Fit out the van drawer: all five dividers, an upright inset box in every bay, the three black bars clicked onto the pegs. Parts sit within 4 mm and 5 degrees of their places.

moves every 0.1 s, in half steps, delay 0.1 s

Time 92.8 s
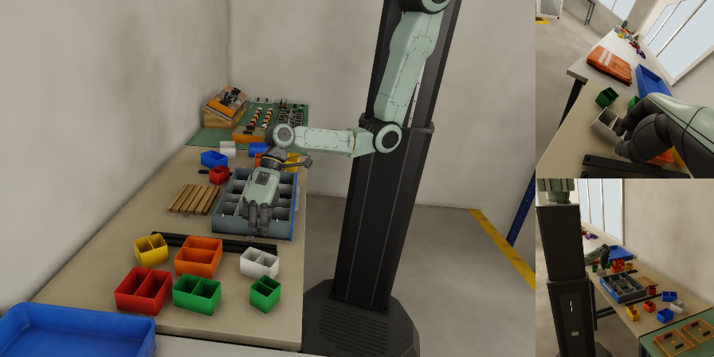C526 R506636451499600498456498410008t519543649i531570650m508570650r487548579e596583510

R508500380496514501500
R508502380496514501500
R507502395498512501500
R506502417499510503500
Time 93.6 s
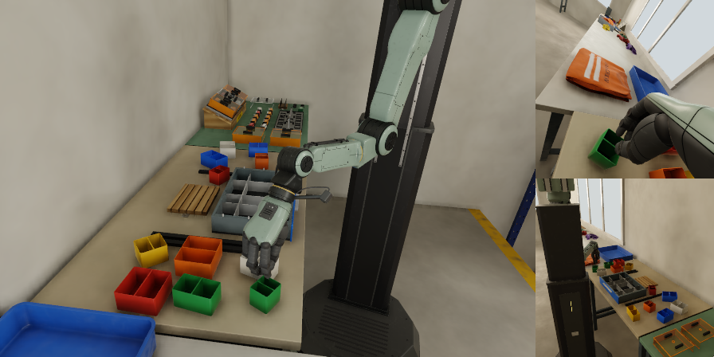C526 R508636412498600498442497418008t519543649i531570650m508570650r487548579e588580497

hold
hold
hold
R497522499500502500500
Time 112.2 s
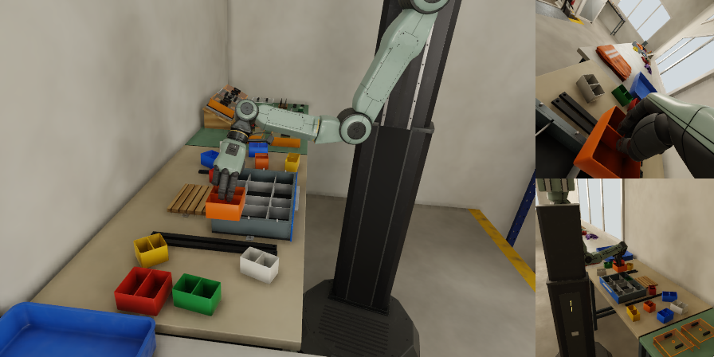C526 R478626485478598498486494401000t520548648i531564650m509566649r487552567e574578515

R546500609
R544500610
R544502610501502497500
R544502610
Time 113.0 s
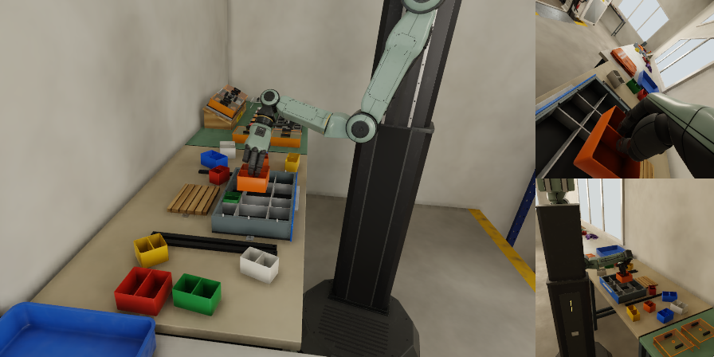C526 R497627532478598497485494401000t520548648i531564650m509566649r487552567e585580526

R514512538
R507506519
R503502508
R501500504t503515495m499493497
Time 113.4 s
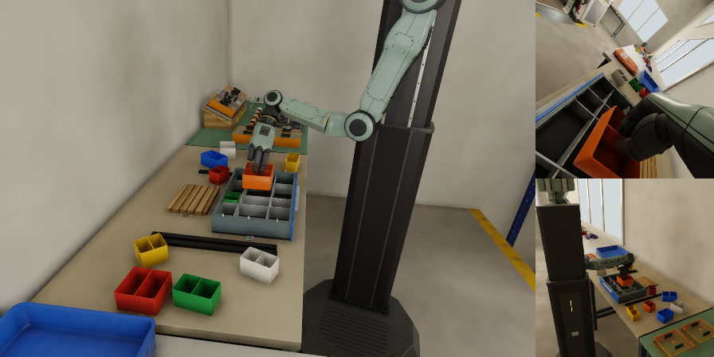C526 R500630540479598497485493401000t520548648i531564650m509566649r487552567e585580528

hold
hold
hold
R499508503492502495500
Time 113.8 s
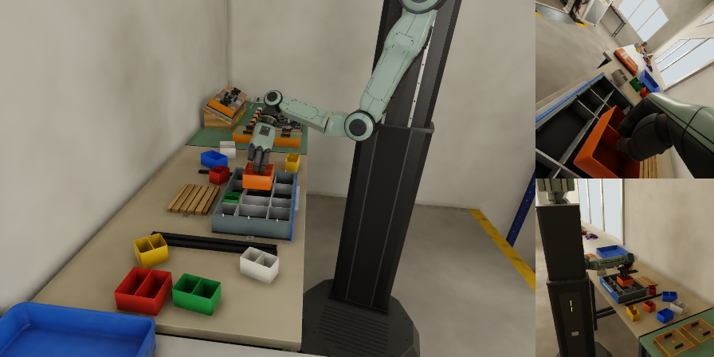C526 R500630540479598497485494401000t520548649i531564650m508566649r487552567e585580529

R498518505483502489500
R498524505488500491500
R499524503
R502518499
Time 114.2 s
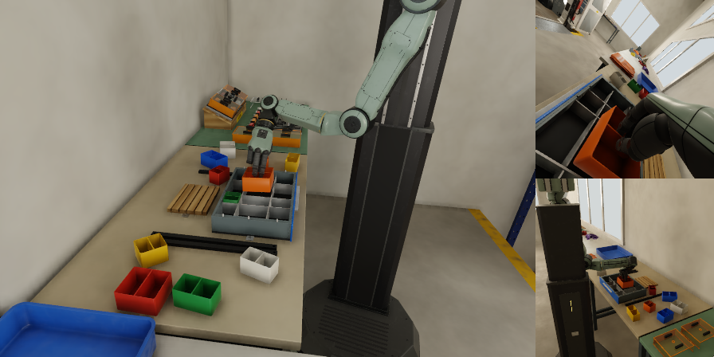C526 R500634541484598489483487402000t520548649i531564650m508566649r487552567e582578532

R502510499
R499504503
R496502506
R498508505501500502500
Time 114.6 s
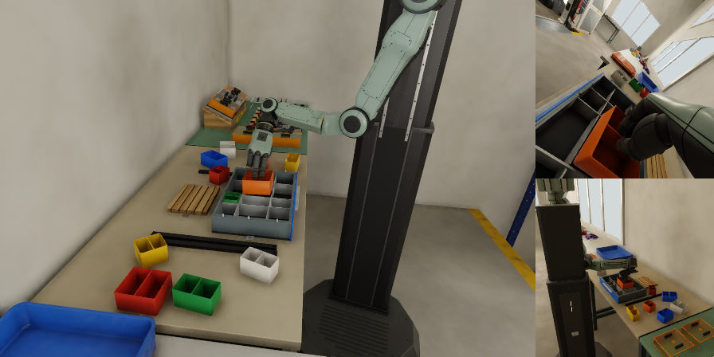C526 R500636541484598490484487402000t520548649i531564650m508566649r487552567e581578532

R502514499504500505500
R505518496506500506500
R503522497506500504500
R501524497
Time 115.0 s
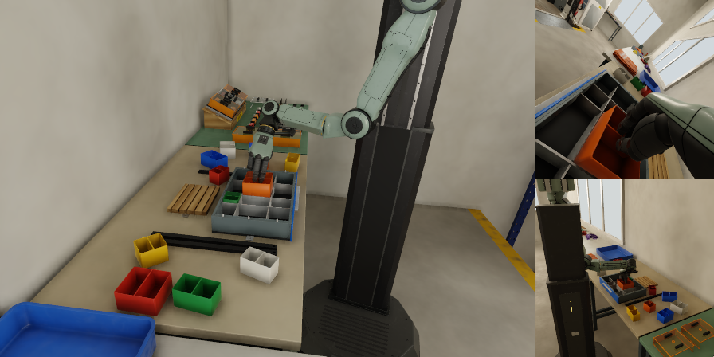C526 R500639541481598492484489402000t520548649i531564650m508566650r487552567e583579531

R499524498501500502500
R501522497503500503500
R503522497506500504500
R503520497506500504500
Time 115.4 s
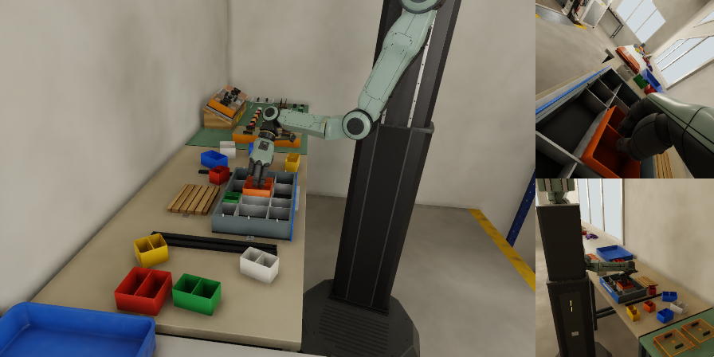C526 R500645540480598494484491402000t520548649i531564650m508566650r487552567e584579530

R501518497
R499510498503500501500
hold
hold
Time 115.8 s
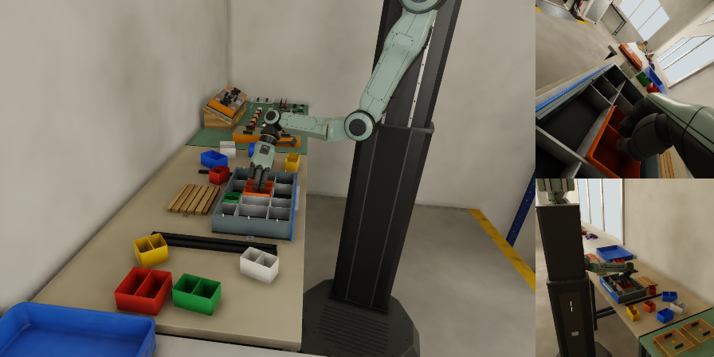C526 R500648540478598497484493401000t520548649i531564650m508566649r487552567e585580529

Rt501507498i499496499m500496499
Rt501500500i500499500m500499500
Rt500499500i500501500m500501500
hold
Rt500500499i500501500m500501500
Rt500499500i500502500m500502500
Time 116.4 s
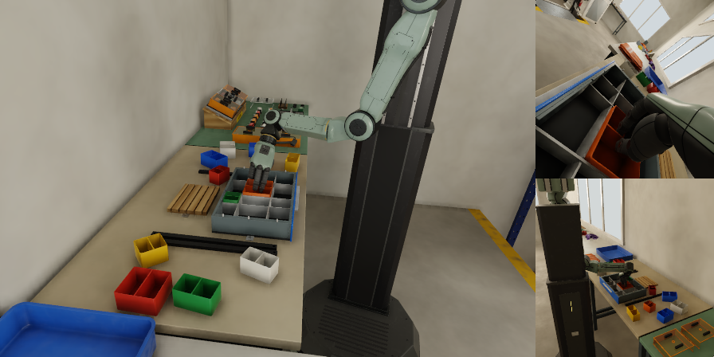C526 R500648540478598497484493401001t520546649i531566650m509567650r487552567e585580529

Rt500495500i500506500m500505500r500500501
Rt500494500m500505500r500498506
Rt500496500r500496508
Rm499500500r500497508
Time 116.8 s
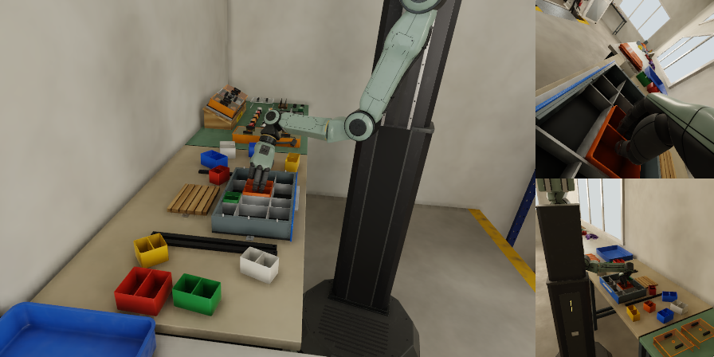C526 R500648540478598497484493401010t520542649i531571650m509571650r487551569e585580529

R500486500r500499506
R502464499m500499500r500500504
R495448487500508500500r500500503
R484444461499520498500
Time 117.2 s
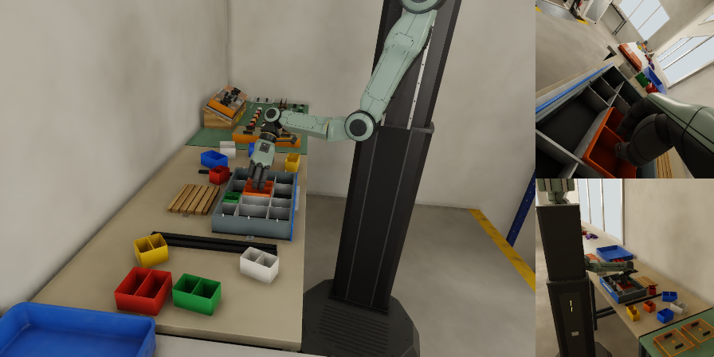C526 R500644540478597497484494401012t520540649i531572650m508572650r487548578e586580528

R473456431499532496500
R464480407498546494500
R465496396498552494500
R470500398497550497500
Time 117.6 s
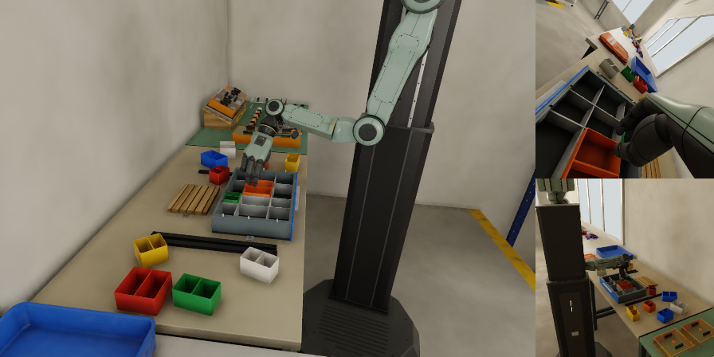C526 R495635527481598502461494408012t520540649i531572650m508571650r487548579e592582522

R477500406497546497500
R483500412495544498500
R488500419496542499500
R493502422496540499500
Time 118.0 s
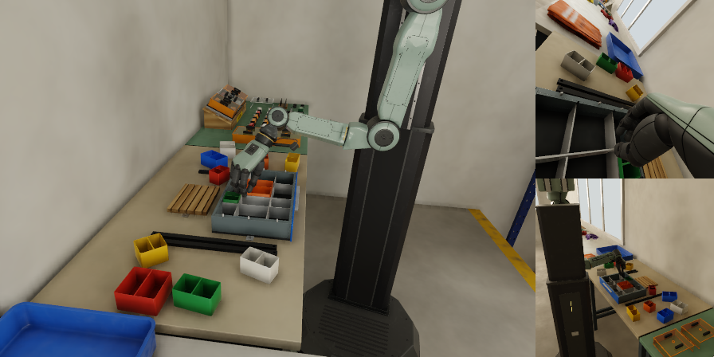C526 R489635506487599506431495428012t520541649i531572650m508571650r487548579e599583516

R496502425496538499500
R500502428497536499500
R503502431497536499500
R503500433496534499500
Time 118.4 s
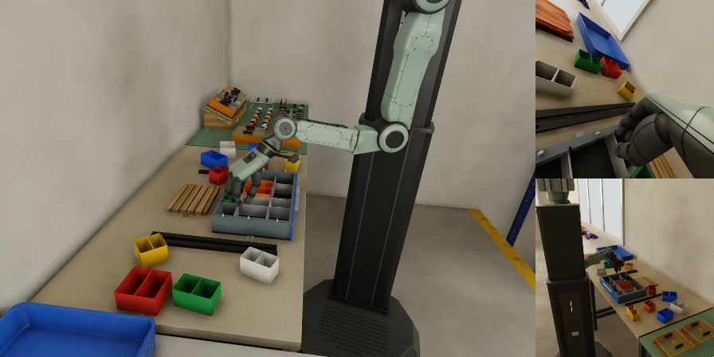C526 R489635489490599508413495451012t520541649i531572650m508571650r487548579e603583514

R505500432496534499500
R510500433496536499500
R514500431496536499500
R517500430493536498500
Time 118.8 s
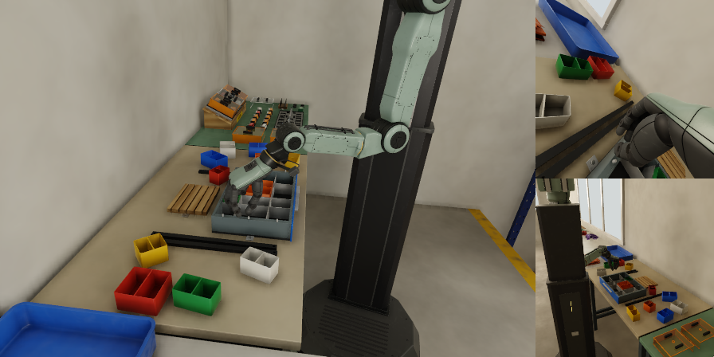C526 R490635474493599507403495477012t520541649i531572650m508571650r487548579e603583512

R520500427493538498500
R524500424496540499500
R528502420496542499500
R533502416494544500500
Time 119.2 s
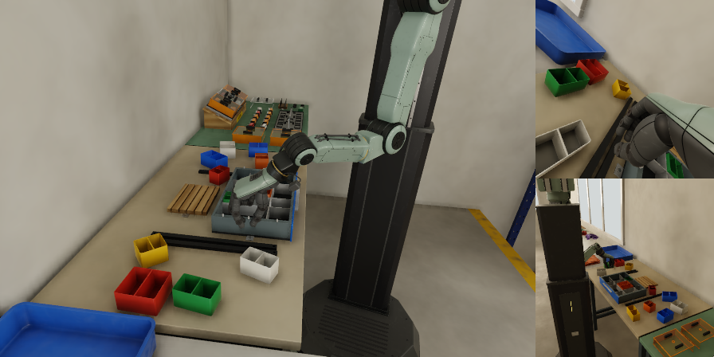C526 R495635458495600505400495506012t520541649i531572650m508571650r487548579e598583507

R534506424494540500500
R533508437496532499500
R523508458496522499500
R513504476497514499500
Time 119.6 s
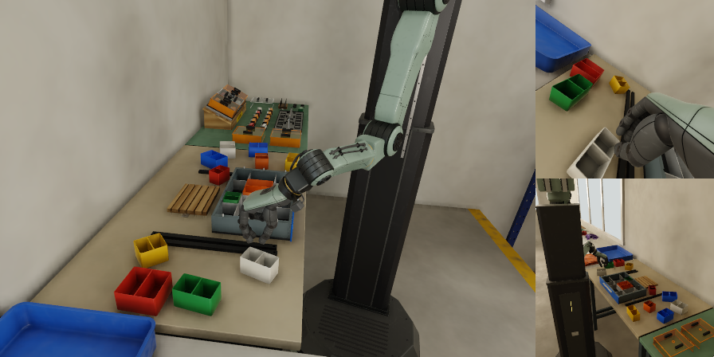C526 R502637442496600503406495535012t520541649i531572650m508571650r487548579e592581497

R507502489
R503502497499502498500
hold
hold
